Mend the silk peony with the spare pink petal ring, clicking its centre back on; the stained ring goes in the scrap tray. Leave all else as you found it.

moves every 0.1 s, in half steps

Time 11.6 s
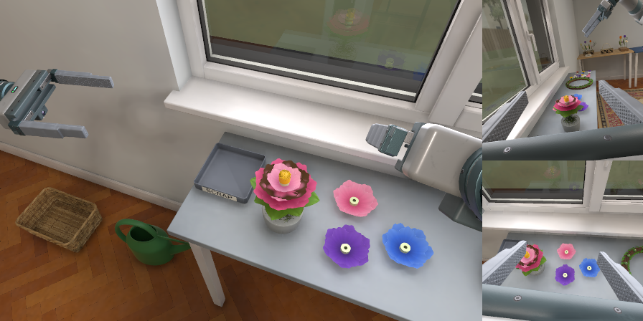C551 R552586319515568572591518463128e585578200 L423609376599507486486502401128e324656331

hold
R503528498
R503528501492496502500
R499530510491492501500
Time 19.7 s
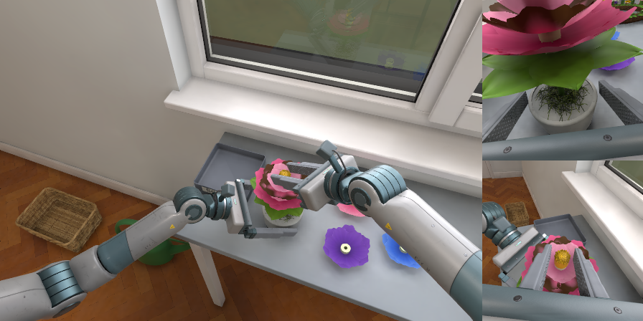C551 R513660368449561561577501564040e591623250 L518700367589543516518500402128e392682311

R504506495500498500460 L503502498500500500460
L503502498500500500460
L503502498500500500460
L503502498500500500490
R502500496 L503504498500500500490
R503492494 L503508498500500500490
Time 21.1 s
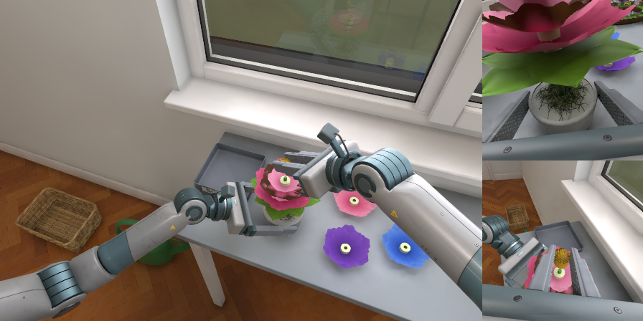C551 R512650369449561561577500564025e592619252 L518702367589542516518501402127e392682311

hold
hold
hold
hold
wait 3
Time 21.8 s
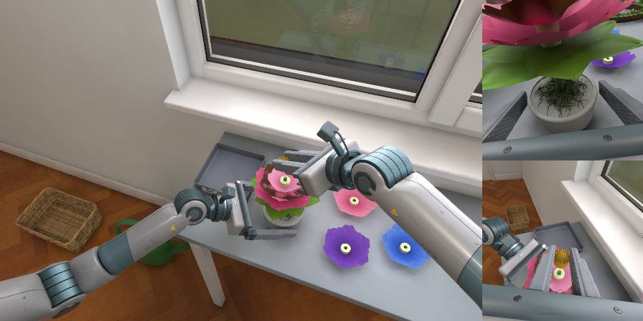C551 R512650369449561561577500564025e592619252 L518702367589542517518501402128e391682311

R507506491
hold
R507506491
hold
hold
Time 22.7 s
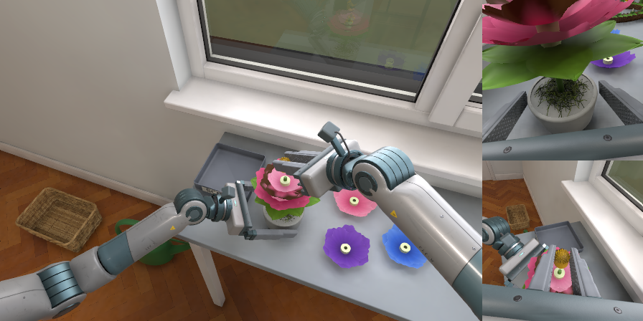C551 R512650369449561561577500564025e591624252 L518702367589542517518501402128e391682311

Re450614546
Re446610550
R502504496500500500500e442604555
Re438598560
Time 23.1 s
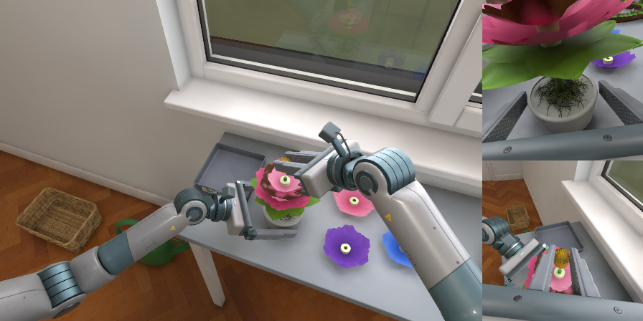C551 R512650369449561561577500564025e583641253 L518702367589543517518501402128e391682311

Re435592564
Re443574561
hold
hold
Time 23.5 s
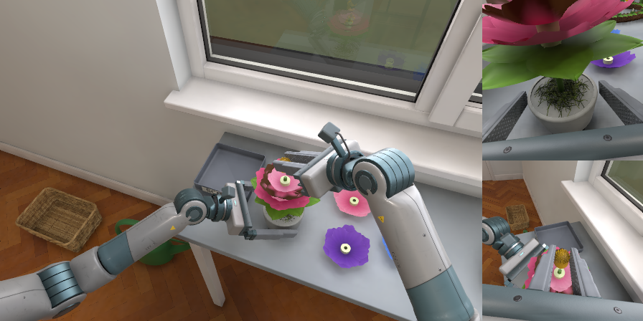C551 R512650369449561561577500564025e575655256 L518702367589543517518501402128e391682311

hold
R507506484 L492498498
R514508469500502500500 L476492495
R525516441 L450478490
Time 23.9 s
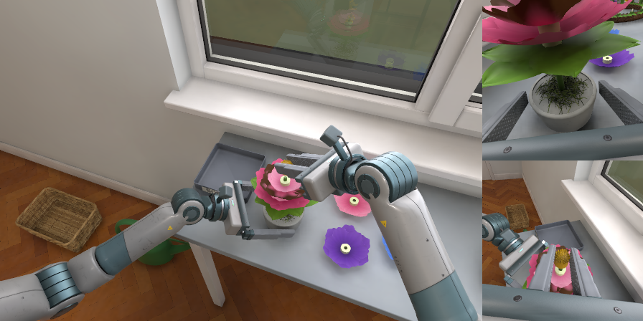C551 R513650367450561561577500564025e575655254 L517702367589543517518501402128e390683311

R533526415498504501500e499506436 L425466484
R539540398498506501500 L407456481
R539554393498508501500 L398452477
R534574401498510501500 L395446476
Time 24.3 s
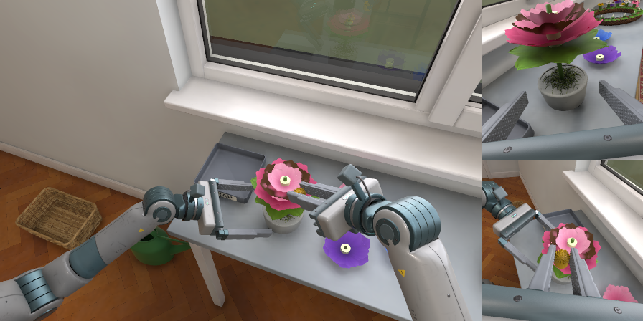C551 R520656349453561564580500560025e573657234 L499693364589543517518501402128e377685309

R529592408498510501500 L396438478499502503460
R521610425498510501500 L417424482499504505460
R514622441500512500500 L448410487499504505460
R506632459499512498500 L491398493498506508460
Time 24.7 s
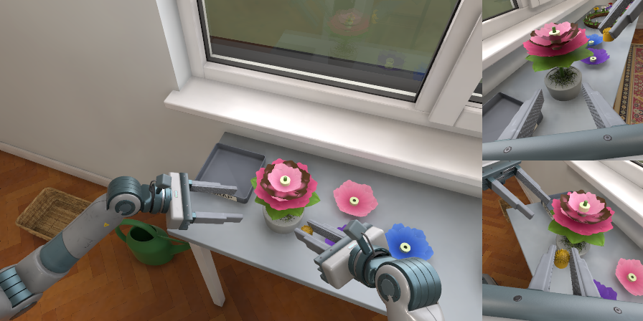C551 R523672338456560567584500555025e560664213 L486681361588545516517501402070e364684311

R501636474499510498500 L528392500498506508460e512458567
R498634485497508499500 L560396507499506510480
R496626493498506501500 L579406511499506510500
R497604495498504501500 L595418516499504510500
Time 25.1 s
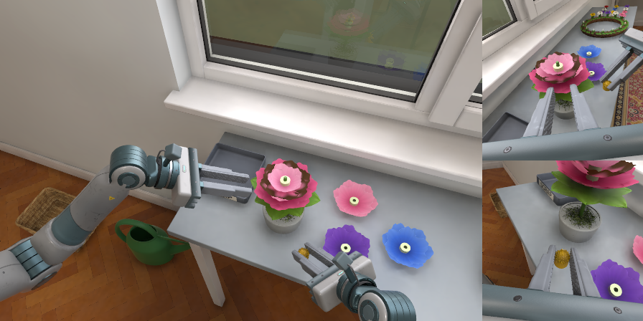C551 R522696335460560569587501549025e547671204 L495661362586550512514501401028e376676324

R495580496 L602430516498504508500
R500556496499502498500 L606450519498504508500
R500542496 L603474521
R501528497 L581500515499502505500
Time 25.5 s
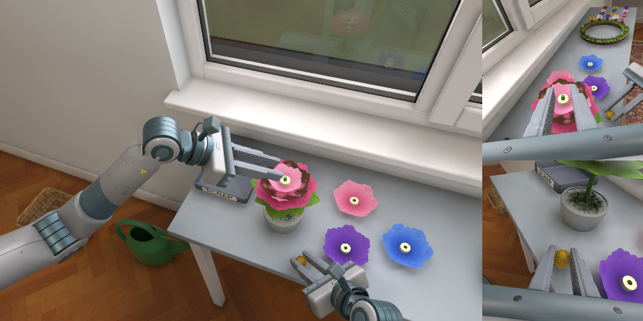C551 R522705335462561570588500548025e542674203 L511653365584554510511500401028e394663333

R501516497 L553516511
L526518505
hold
hold
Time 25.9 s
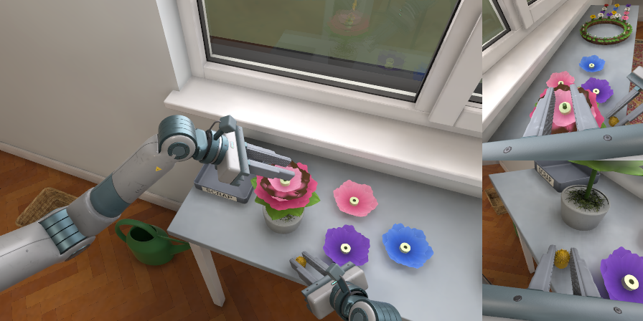C551 R522706335462561570588500548025e542674203 L517655367583555509511500401028e399661334

hold
hold
hold
R501506497498498501509 L500512500
L500524500500502500500
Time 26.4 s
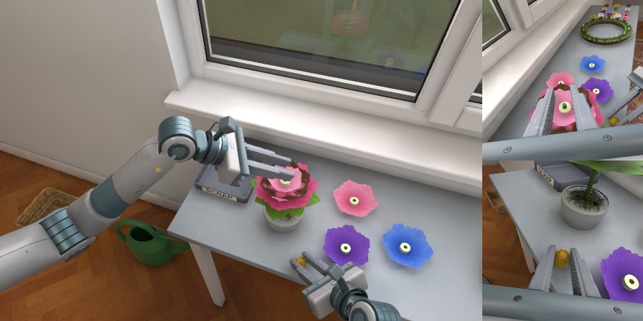C551 R522706335462561570588500548026e542674203 L517656366583555509511500401028e399662333

R501506497500498500509 L500536500
R501506497500500500509 L501542502
R501506497500500500509 L501540502
R501506497498500501509 L503532501e460526487
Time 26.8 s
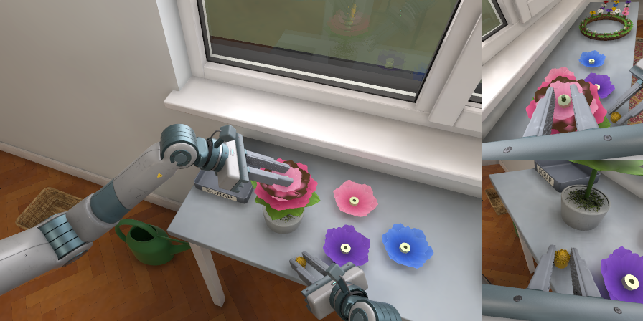C551 R522706335462561570588500548026e542674203 L517662367583555508510500401028e397664332

R502506499500498500509 L503520498
R502506499500498500509 L503512498
hold
R501506497500500500510 L503504501500500500497
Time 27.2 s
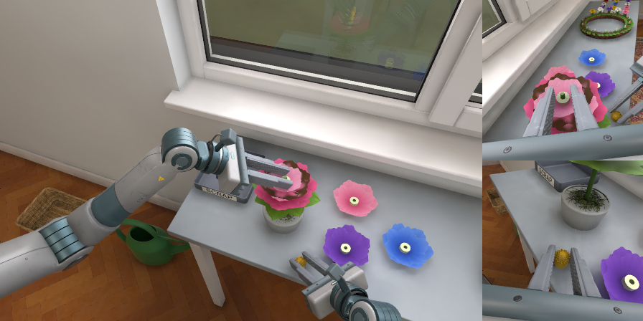C551 R522706335462561570588500548036e542674203 L517664367583555509510500401028e397665330

R501506497500500500509 L503502501500500500496
hold
L502502499500500500497
hold
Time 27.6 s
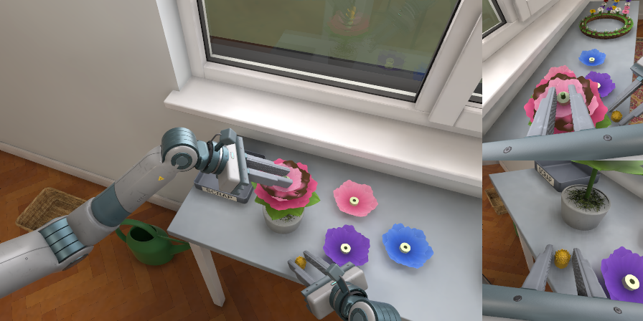C551 R522706335462561570588500548035e542674203 L517664367583555508510500400022e397665330

hold
R503502498 L504500500
R503490498 L504490500
R503476498 L504476500
R505456501 L502458499
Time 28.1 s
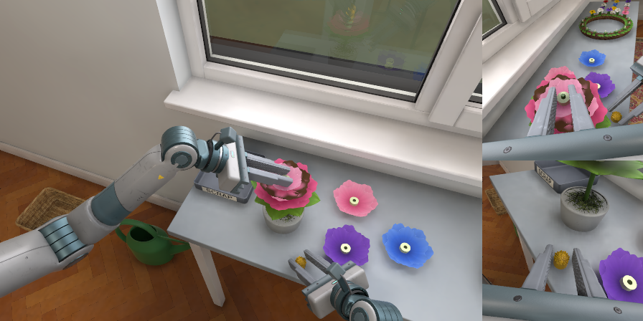C551 R522704335462561570588500548035e543673203 L517662367583555508510500400021e397665331

R512446509498500501497 L502446499
R535450532 L502440499
R559464556501502502500 L497444499
R581484578501504502497 L477462497
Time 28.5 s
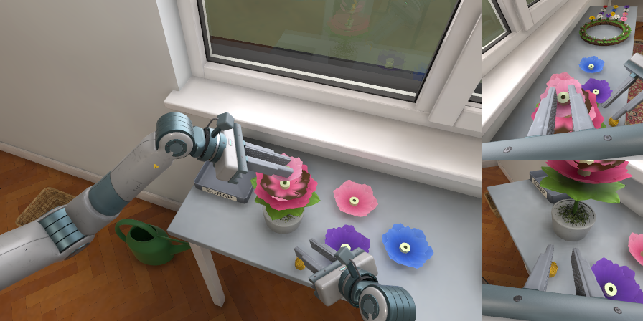C551 R527695340462561570588500547032e549672209 L516652367583555509510500401021e399660335

R591498590501508502500 L453484495500498500500
R596504596501508502497 L420510491500496500500
R597506598502510499500 L400530487500492500500e377558477
R599506597502510499500 L388548487500492500500e364568462
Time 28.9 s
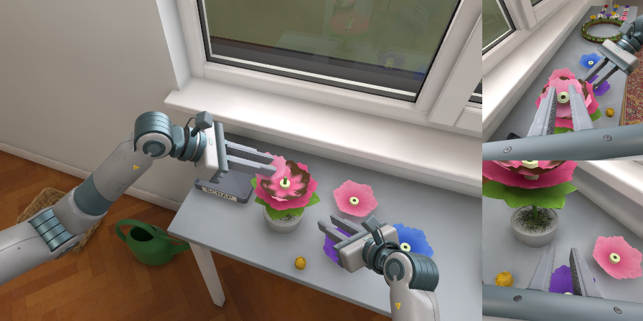C551 R543694356465560572590501543026e556672224 L504652366583555511513501401021e389664335

R598510595502510499500 L389564485500490500500e358568449
R596512592 L394578486500490500500e356566441
R587516584500506500500 L404590487500488500500e361562429
R568518564 L421604489498488501500
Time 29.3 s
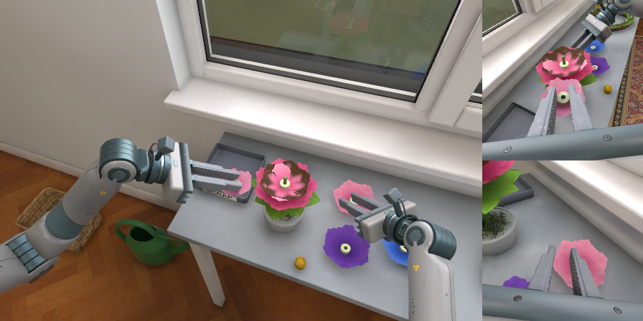C551 R559695372468559574592501539026e561671241 L485664364582554516519501402021e372675325

R545520541500504500500 L440614489500488500500
R523518519 L463624489500490500500
R511512507 L482630490500490500500
L500628493500492500500
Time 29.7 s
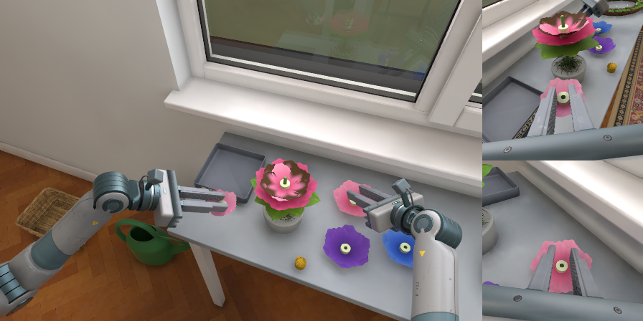C551 R564697378469559575593501538026e561670247 L477684362581554521525501403021e361684311

L513620495500492500500
L514596496
L512572497
L506550499
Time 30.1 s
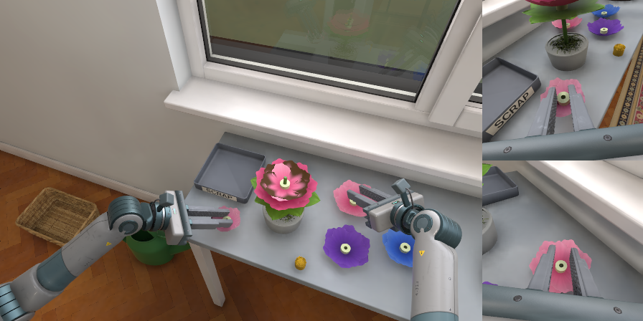C551 R564698378469559575593501537026e561670247 L479701362581554524528500404021e360689302

L503536498
L502522499
hold
hold
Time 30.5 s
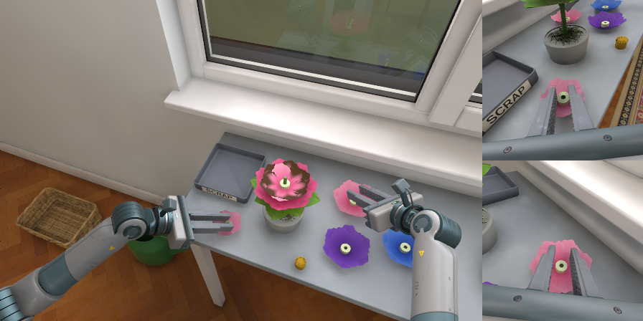C551 R564698378470559575593501537026e561670247 L479705362581554524529500404021e360689301

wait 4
R503506501
hold
hold
hold
L502504499500500500504
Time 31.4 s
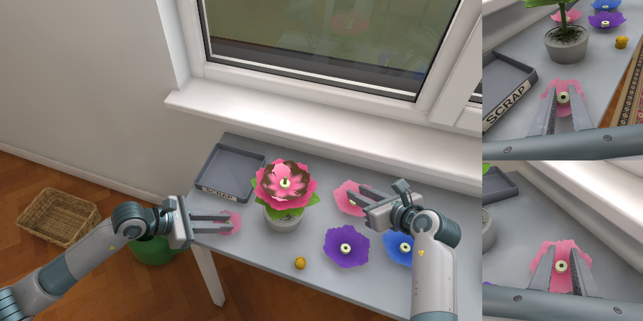C551 R564698378470559575593501537026e561671247 L479705362581554524529500404021e360689301

hold
hold
hold
L502500496
L502488496
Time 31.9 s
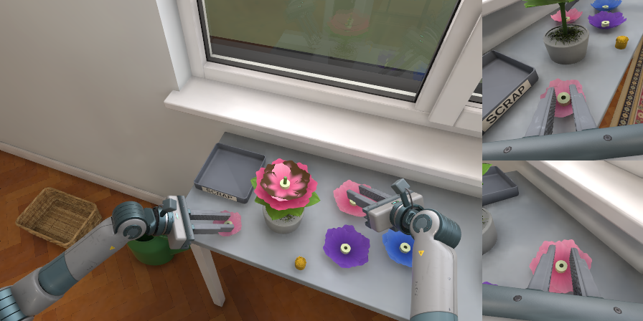C551 R564698378470559575593501537026e561671247 L479706362581554524529500404025e360689301

L503470498
L504438500
L509410499500502500504
L516386500500504500500
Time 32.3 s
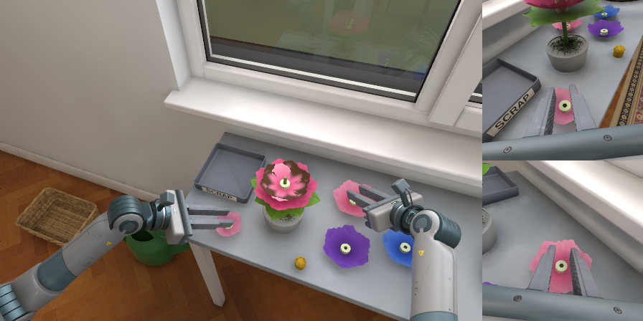C551 R564698378470559575593501537026e561671247 L479696362581554524528500404029e362688304

L527376498500506500500
L540372497500506500500
L552374497500508500500
L567382500500508500500
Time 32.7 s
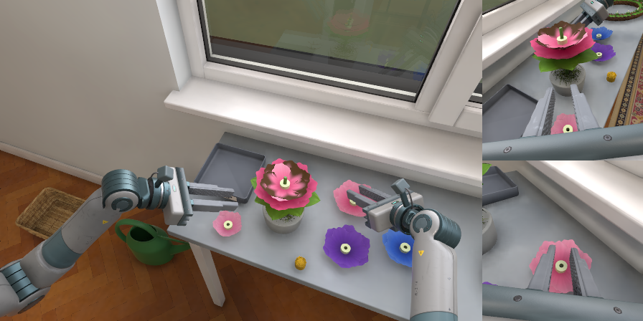C551 R564698378470559575593501537026e561671247 L485674362582554521525500403029e370682316

L581394503500508500500
L598410509500508500500
L610430514500506500500
L617458521499506498500
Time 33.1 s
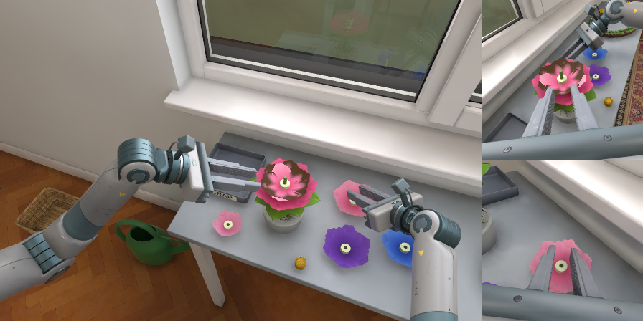C551 R564698378470559575593501537026e561671247 L500657363582554517520501402029e387671327

L612486524499504498500e555470519
L585510522
L555522514
L525522506502500499500
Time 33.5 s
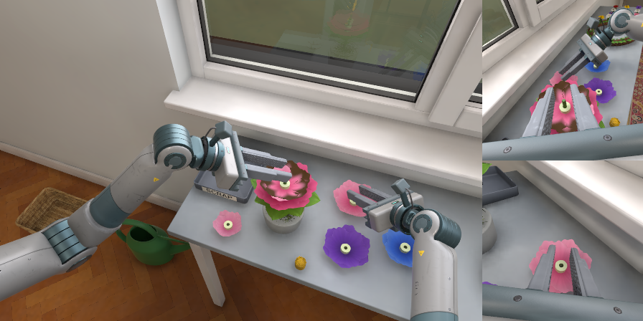C551 R564698378470559575593501537026e561671247 L516656367583554515518500402029e399666329

hold
hold
L503504501500500500500
R504504500
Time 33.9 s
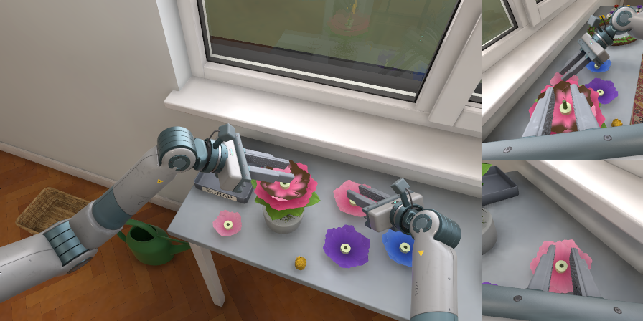C551 R564698378470559575593501537026e561671247 L517658367583553516518500402029e399666329

hold
hold
hold
R503508501500502500500 L503506498500504500500
R505512501500508500500 L503512498500508500500
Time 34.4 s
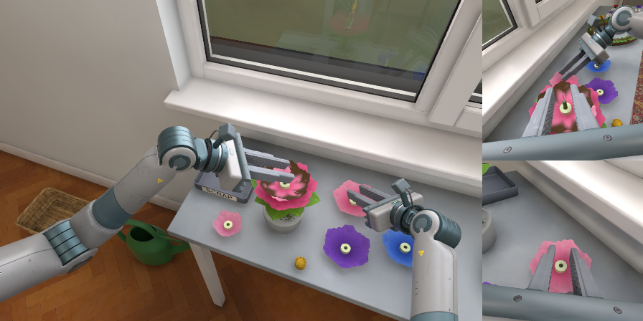C551 R564698378470559575593501537026e561671247 L517658367583553515517500401029e399666329

R505522501500514500500 L502522499500514500500
R506528503500518500500 L502532499500518500500
R504534502500516500500 L501538497500516500500
R503536501500512500500e470524497 L502538499
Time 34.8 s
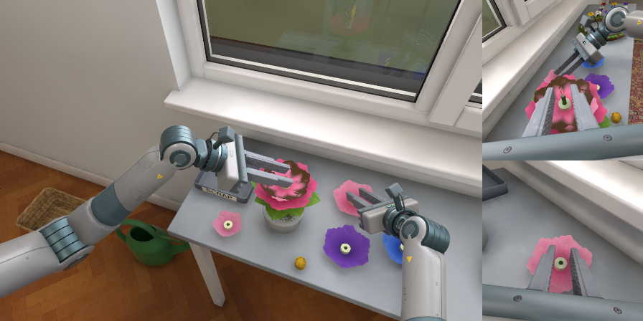C551 R565702379478559578596501527026e558673246 L517663367584553507508501400029e397666330

R502536499e475520501 L502534499
R504532500 L503530498
L503522498
hold
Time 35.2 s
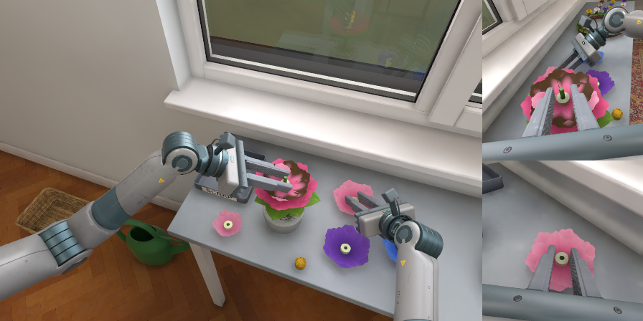C551 R565706379479559578597500526026e555676245 L517667367584553506507500400029e396667329

R502506499
R502506499500500500497 L503502501500500500497
L503502501500500500496
hold
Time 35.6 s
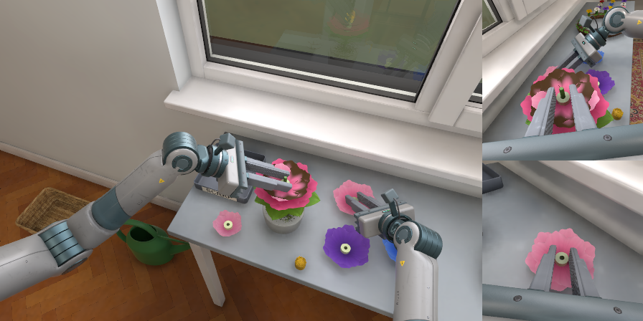C551 R565706379479559578597500525024e555676245 L517668367584553506507500400025e396667329

L502502499500500500497
hold
hold
L504500500
L504490500
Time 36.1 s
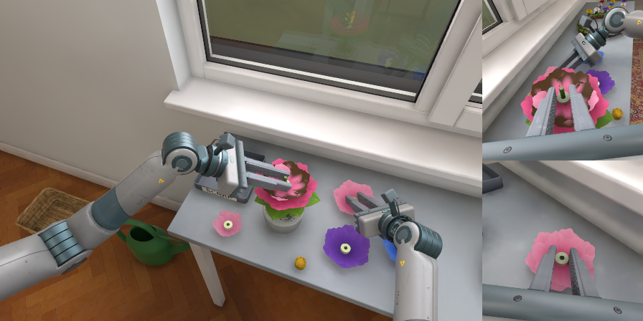C551 R565706379479559578597500525023e555676245 L517667367584553506507500400023e396667329

R502502499 L504476500
R502490499 L503458498
R501472497500498500500 L503444498
R494440494500494500500 L502434499
